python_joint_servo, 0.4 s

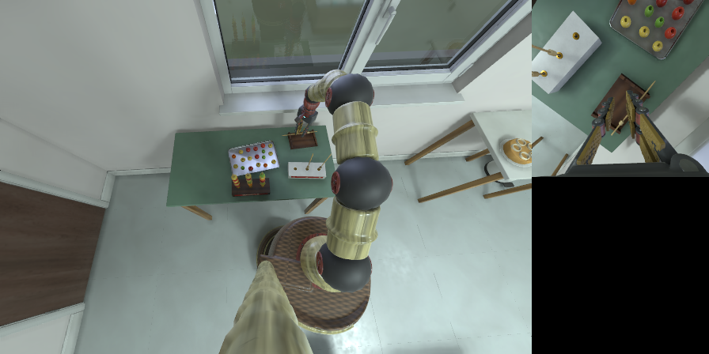R joints -9 48 29 62 4 44 38, 704 118 140, -7 4 -100, 54 84 0, 24. Torso joints 378. Base. Camera 37 204 1083, 35 6 -93, 18 -98 0
arm.servo_j([-0.150, 0.838, 0.507, 1.090, 0.077, 0.762, 0.664])
arm.gripper.move(0.024)
torso.move(0.378)
base.move(0.000, 0.000, 0.000)

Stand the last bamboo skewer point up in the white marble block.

arm.servo_j([-0.225, 0.836, 0.539, 1.081, -0.223, 0.630, 1.320])
